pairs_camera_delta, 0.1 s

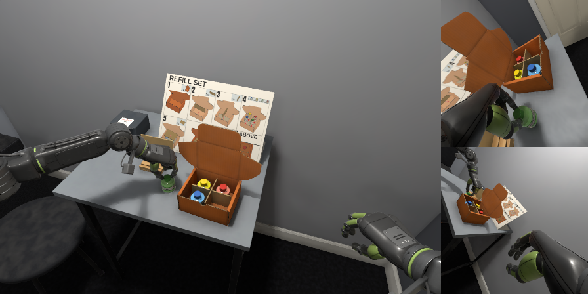R 293 203 563, -5 43 90, -30 -87 40, 13, tips 15 33 125, 24 61 125, 6 61 126, -10 40 66, -21 39 60. L -180 97 861, -1 68 74, -97 16 -17, 9, tips 15 -29 124, 15 -62 125, 7 -44 68, -10 -40 61, -21 -40 54. Base. Camera 1506, 3 -76 -65

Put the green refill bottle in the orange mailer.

R: position x=+0 y=+0 z=+0 grip=-1 thumb thumb_x=+0 thumb_y=+0 thumb_z=+0 middle middle_x=+0 middle_y=+0 middle_z=+0 ring ring_x=+0 ring_y=+0 ring_z=+0 little little_x=+0 little_y=+0 little_z=+0 | L: position x=+0 y=-2 z=-2 grip=-9 thumb thumb_x=+2 thumb_y=-20 thumb_z=-7 index index_x=+3 index_y=+20 index_z=-7 middle middle_x=+0 middle_y=+0 middle_z=-2 ring ring_x=+0 ring_y=+0 ring_z=-2 little little_x=+0 little_y=+0 little_z=-1 | base forward=+0 left=+0 turn_left=+0.0
